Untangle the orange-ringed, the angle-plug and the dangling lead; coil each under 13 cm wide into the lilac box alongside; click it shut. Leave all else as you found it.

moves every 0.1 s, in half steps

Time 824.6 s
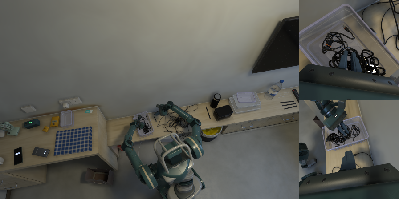C560 R483958468439579493481495598000e575940432 L446992461531585543582500442012e423906374

L497462495
L496456499500500500528
L496452501500496500500
L493448504498492501500
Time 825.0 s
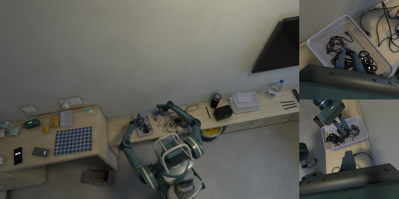C560 R483958468439579493481495598000e575939432 L446984461530585543582500443022e420899373

L489446512495484503500
L486444517495476505500
L487442520493472504500
L485446519493472504500
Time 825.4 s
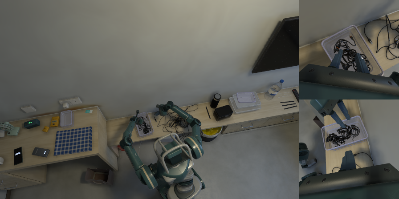C560 R483958468439579493481495598000e575939432 L443971464520588544591500459040e424888374

L490464514495482503500
hold
hold
hold
L501504486497514503460
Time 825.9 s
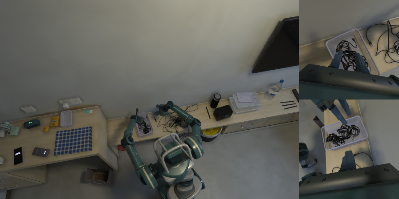C560 R483958468439579493481495598000e575939432 L442967465517588544593501464040e427884375

L501508469492528508500
L501508463489534510500
L501508463489534510500e485504492
L501508461489534512500e481510491
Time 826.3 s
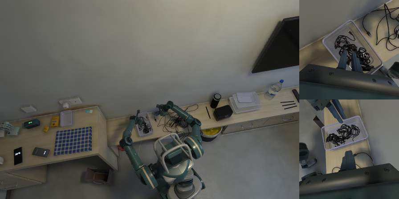C560 R483958468439579493481495598000e575939432 L442969459519592534583503444010e424885373

L499510461489534512500e481512491
L501508463489534512500e485510492
L500508465489534512500e491508496
L501508463489534512500e491508496
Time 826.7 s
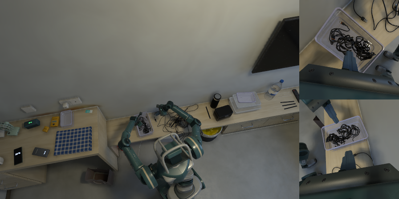C560 R483958468439579493481494598000e575940432 L442971451518596522567505426000e421886372

L499508463489534510500e489510495
L499508463489532510500e493504496
L498510465489534512500e500500500
L499512469489534512500e505500503
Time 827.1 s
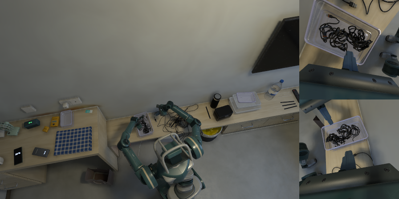C560 R483958468439579493481495598000e575940432 L442973443514599510546503411000e419887371

L498518473489532510500e507506506
L499524479492520506500e498520501
L497530487e490528498
L498536491e492528498
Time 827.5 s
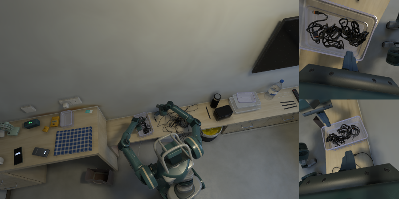C560 R483958468439579493481494598000e575939432 L441977439510599503532500405000e419891371

L499540496500500500500e500526502
L499544498
L500540500
L500526500
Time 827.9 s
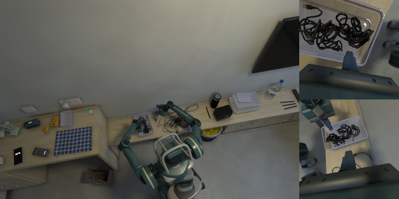C560 R483958468439579493481495598000e575940432 L441986438510599503532500405000e419896372

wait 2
L500500500
hold
L500506500
L500510500
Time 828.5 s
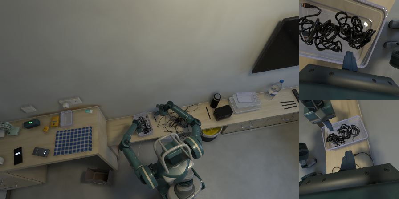C560 R483958468439579493481494598000e575940432 L441987438510599503532500405000e420897372

L500512500
L498510501
L498512501
L498512500
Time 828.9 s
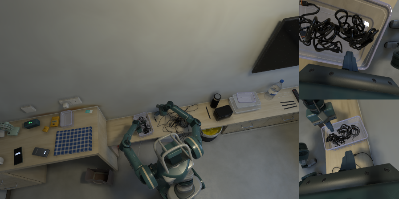C560 R483958468439579493481495598000e575940432 L441990438510599503532500405000e420899372

L500512500
L500512500
L500512500
L498512500
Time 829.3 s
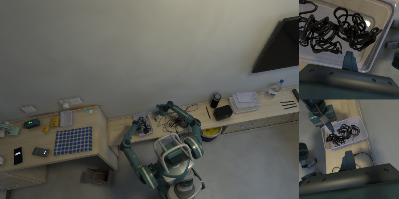C560 R483958468439579493481495598000e575940432 L441992438510599503532500405000e420901373

L498512500
L500512502
L499510504
L499510506
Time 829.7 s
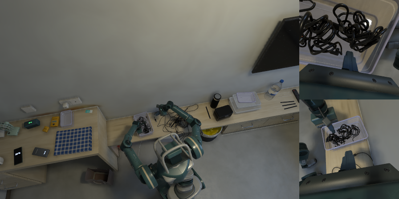C560 R483958468439579493481495598000e575940432 L440995438510599503532500405000e421903373

L496508507
L498508508
L496504509
L495502511
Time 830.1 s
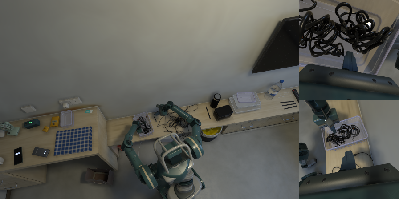C560 R483958468439579493481495598000e575940432 L440996440510599503532500405000e423905374

L495500513
L497500512
L497500512
L495500511
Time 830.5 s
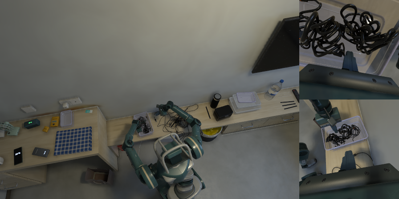C560 R483958468439579493481494598000e575940432 L439996443510599503532500405000e425907375

L497500512
L497500512
L497500512
L497500512
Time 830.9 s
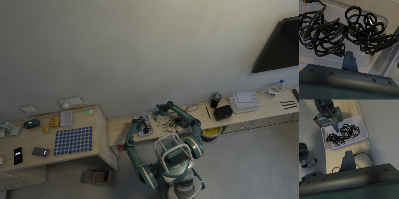C560 R483958468439579493481495598000e575940432 L438996445510599503532500405000e427909376

L497500514
L497500514
L495500511
L496500507
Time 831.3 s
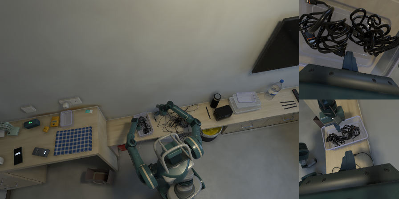C560 R483958468439579493481495598000e575940432 L437996447510599503532500405000e430911377

hold
hold
hold
L500478498
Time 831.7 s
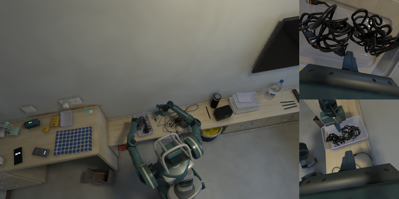C560 R483958468439579493481495598000e575940432 L437996448510599503532500405000e430912377

L501458496
L501446496
L503448497500500500540
L509448504500500500540
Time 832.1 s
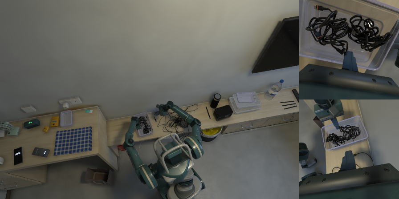C560 R483958468439579493481495598000e575940432 L438987447510599504532500405000e426903376

L518450512500498500540
L531454526500496498540
L538458538501494496540
L545458546501492496533
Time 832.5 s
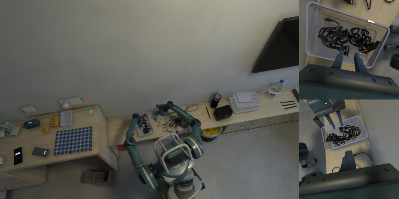C560 R483958468439579493481495598000e575940432 L443977452511599504535500406036e430900378

L546460548500492498500
L540468540500494498500
L531474532500496498500
L521480526
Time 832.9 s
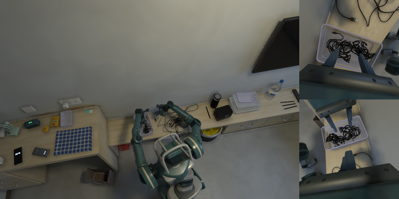C560 R483958468439579493481495598000e575940432 L451970460512599505539500408060e445903384

L518486519502498500500e587536513
Le556526505
L501498502500498500500
hold
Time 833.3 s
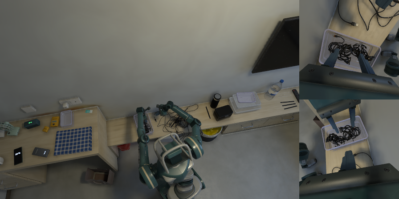C560 R483958468439579493481494598000e575939432 L454968463512599505540500408060e456907385

hold
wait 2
L498500500
hold
L498500500
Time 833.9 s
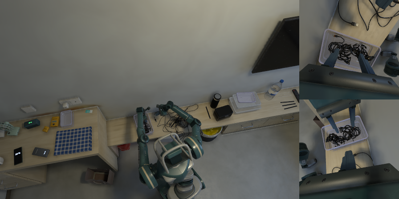C560 R483958468439579493481495598000e575940432 L454968462512599505540500408060e456907385

hold
hold
R514504493497510497540 L490500498501512502462e456476494
R528508488496518493540 L481500491503524505500e431464489
R534508486494522490540 L477500484502528507500e431466486
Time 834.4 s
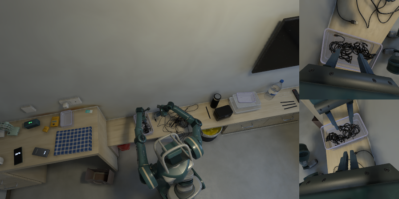C560 R486959467441580495487497599012e578941431 L451968462511599505533501406050e448903384

R537508484494526490540 L479500485504532507500e446474487
R548514479491532486539 L469502482504540509500
R556516474490538483500 L464502479506548510500
R560516473490540483500 L462502477505552512500
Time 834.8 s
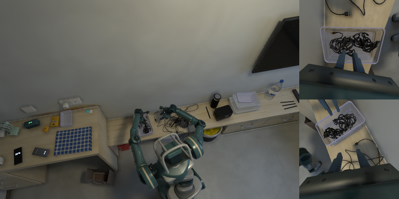C560 R495961463448585503510502599048e587940428 L446968458506600506505506400022e437898381

R560516473490540483500 L462502477505552512500
R562516474490540483500 L462502478505550512500
R560514473490540483500 L462502478505550512500
R560516471488540483500 L462502478505552512500
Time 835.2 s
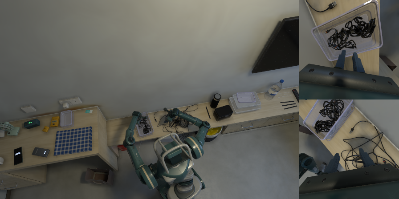C560 R508964457460591510539507592060e596938425 L438968453500600509468509406022e428894377

R560516471488540483500 L464500479505550512500
R560514471490540483500 L464502479505550512500
R562514472490540483500 L463500481505550512500
R562514472490540483500 L464502479505550512500
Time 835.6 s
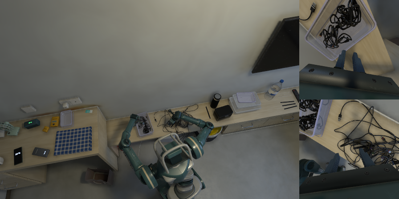C560 R521967451475596512564507576060e603936422 L430969449496599514435508424022e419891372

R560514471488540483500 L464502479505550512500
R561514469488540483500 L462502478505552512500
R561514469490540483500 L463502481505550512500
R561514469490540483500 L464502479505550512500
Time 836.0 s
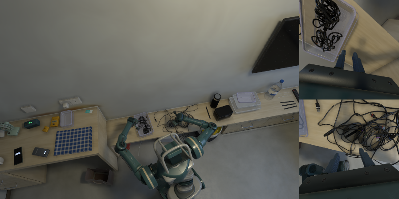C560 R534970445490599510584503554060e609933418 L423969445493598520412503453022e412889365

R547512474491534486500 L471500483506542510500
R526506486
R507502496
L502500500500500500500
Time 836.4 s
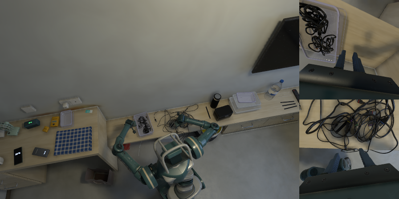C560 R540972442497600507591500540060e612931417 L419969443493597524404500471022e408889361

hold
hold
R515522489496510499515
R530546478494520499500
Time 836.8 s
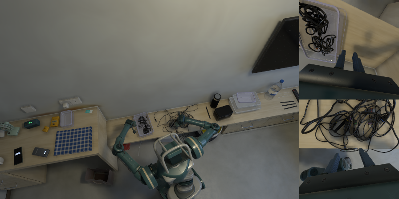C560 R542975440498600505593500536060e613931416 L419969443493597524404500471022e408889361

R538556472494526499500 L500500500
R538556472494526499500
R533554475494524499500
R527552480494522499500
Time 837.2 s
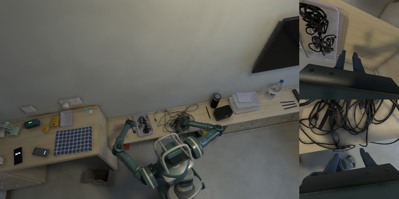C560 R549987435499600501598500519069e620927410 L419969443493597524404500471022e408889361

R517544488
R510542492498504500500
R503540495
R500538498
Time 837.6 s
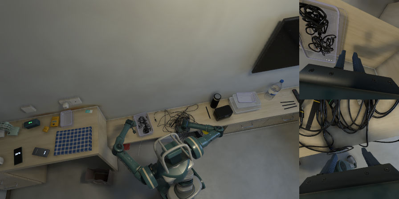C560 R551994433500600500599500515075e621928408 L419969443493597524404500471022e408889361

R500536502
R499534504
R498522516
R495512528
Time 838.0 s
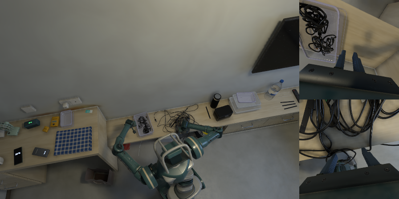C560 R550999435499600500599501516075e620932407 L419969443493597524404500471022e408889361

R494508540
R496508540
R496506542503502497500
R495508546
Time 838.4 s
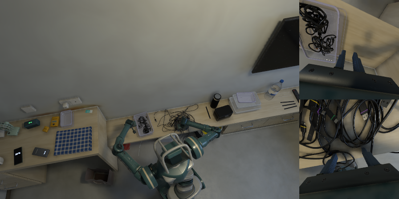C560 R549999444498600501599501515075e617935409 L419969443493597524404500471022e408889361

R494508550503500497500
R494506550503500497500
R494506552505502497500
R494506552505502497500
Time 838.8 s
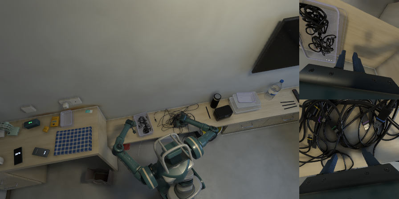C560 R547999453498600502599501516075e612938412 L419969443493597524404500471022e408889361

R493506554505502497500
R493506554505502497500
R491506553504500499500
R491506553506500499500
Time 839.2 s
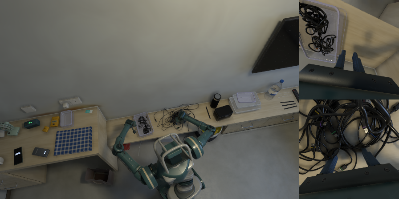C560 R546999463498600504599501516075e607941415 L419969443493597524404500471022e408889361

R491506553
R492504550504502499500
R496506532
hold
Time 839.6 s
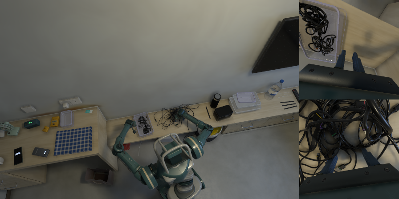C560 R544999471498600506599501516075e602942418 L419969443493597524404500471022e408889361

hold
R501504504
hold
R501500502
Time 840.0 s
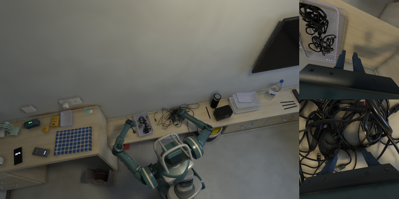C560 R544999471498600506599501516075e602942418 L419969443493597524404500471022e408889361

R503488495
R505472487
R504456483
R505448481
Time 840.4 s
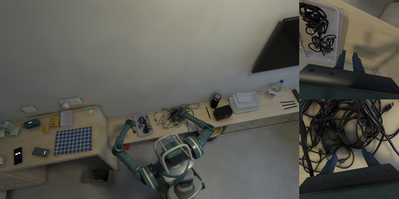C560 R545994468499600507599500515075e604940417 L419969443493597524404500471022e408889361

R506440483
R513436480500500500475
R522440477
R538452470
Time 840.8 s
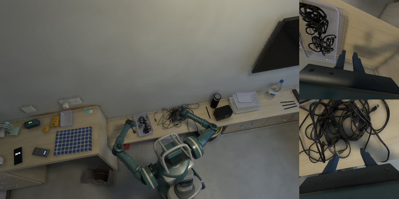C560 R549982463498600507599500515062e610934417 L419969443493597524404500471022e408889361

R556466464496500499500
R567478463
R562486466
R553488470498500500500
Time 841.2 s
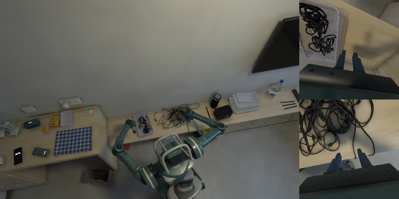C560 R561977456499600506599500515050e623918411 L419969443493597524404500471022e408889361

R548490471496500499500
R551490469e504312501
R558488465498500500500
R557486470498502500500
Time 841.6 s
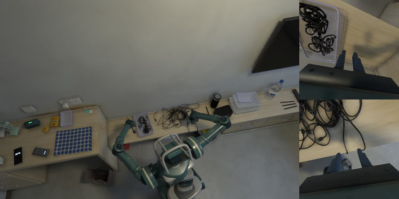C560 R572975449500600504599500516050e625884410 L419969443493597524404500471022e408889361

R533490483
R511498497
hold
hold
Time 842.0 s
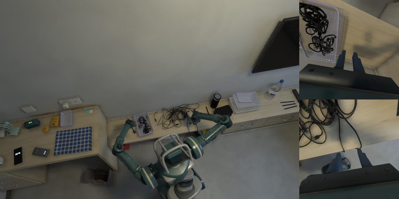C560 R575974448500600504599500515050e624877408 L419969443493597524404500471022e408889361

R505522497498500500540
R510542492498500500540
R514554491498500500540
R514552491498500500540
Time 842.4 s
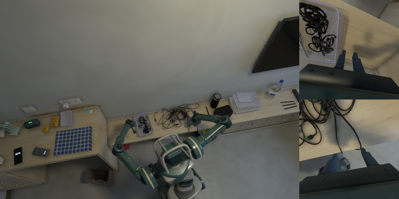C560 R577983447500600502599500515075e624881410 L419969443493597524404500471022e408889361

R512552493496500499539
R510548494496500499500
R507544496
R507538498
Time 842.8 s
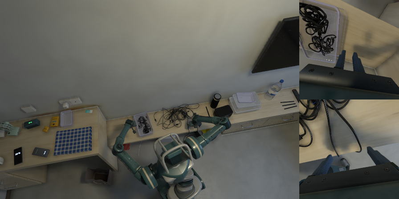C560 R578992446500600500599500515107e625889411 L419969443493597524404500471022e408889361

R503536497
R500534498
R500534500
R500530500
